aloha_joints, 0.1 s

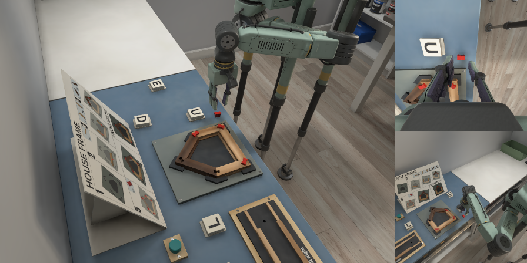R joints -112 99 74 135 -107 -95 69, 464 225 73, 0 1 -100, -100 6 0, 32. Torso joints 592. Base. Camera 895 918 755, -32 -62 -72, -91 42 4
[-1.957, 1.724, 1.285, 2.348, -1.874, -1.662, 1.204, 0.27, 0.592, 0.000, 0.000, 0.000]

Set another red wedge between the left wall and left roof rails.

[-1.958, 1.700, 1.321, 2.361, -1.838, -1.648, 1.201, 0.27, 0.592, 0.000, 0.000, 0.000]
